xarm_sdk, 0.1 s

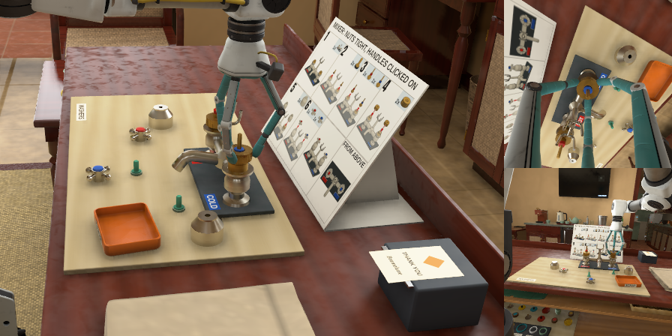R 648 -380 118, 0 0 -100, -98 20 0, 40, tips 0 -27 199, 23 13 199, -23 13 199. Base. Camera 298 -1375 626, 31 83 -45, 94 -33 6
arm.set_servo_cartesian([648.0, -379.7, 117.6, 179.9, 0.0, -101.4])
arm.set_gripper_position(195)
arm.move_thumb(0.0, -26.8, 198.7)
arm.move_index(22.9, 12.7, 198.9)
arm.move_middle(-22.7, 13.3, 198.8)
base.move(0.0, 0.0, 0.0)

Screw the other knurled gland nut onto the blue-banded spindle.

arm.set_servo_cartesian([647.3, -379.7, 111.5, 179.9, 0.0, -101.4])
arm.set_gripper_position(122)
arm.move_thumb(0.0, -15.1, 195.7)
arm.move_index(6.9, 3.8, 194.3)
arm.move_middle(-5.1, 1.7, 192.3)
base.move(-0.2, 0.0, 0.0)
